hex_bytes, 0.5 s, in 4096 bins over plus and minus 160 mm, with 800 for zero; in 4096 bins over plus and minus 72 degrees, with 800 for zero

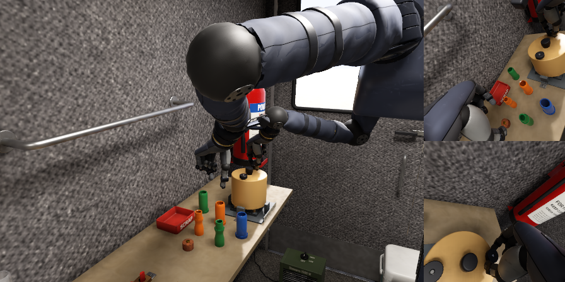R 149 391 1046, -1 100 -1, -37 0 93, 11, tips 15 28 124, 15 64 125, 7 43 66, -10 40 59, -21 40 53. L 8 328 770, 0 100 0, 52 0 -86, 29, tips 15 -17 124, 15 -77 125, 6 -44 74, -10 -40 66, -21 -39 60. Base. Camera 1305, 0 27 96, 100 2 0

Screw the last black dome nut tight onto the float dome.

800801801801801A36DD77EE72F8347E58DC83F8018018098027FB7FF7F77FD804800800800800800800B2E800800800800800800800800800800800800800800800800800800
